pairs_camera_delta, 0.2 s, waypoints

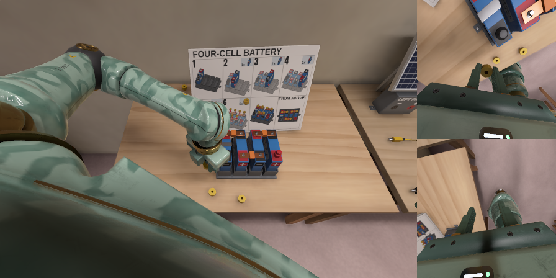R 476 171 386, 0 52 85, 5 85 -52, 52. L -3 73 539, 0 52 85, 68 62 -38, 24. Base. Camera 645, 0 -53 -85

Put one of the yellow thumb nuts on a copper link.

R: position x=+0 y=+0 z=+0 | L: position x=+42 y=-26 z=-22 rotation rx=-0.3 ry=-10.9 rz=-17.4 grip=-10 | base forward=+0 left=+0 turn_left=+0.0
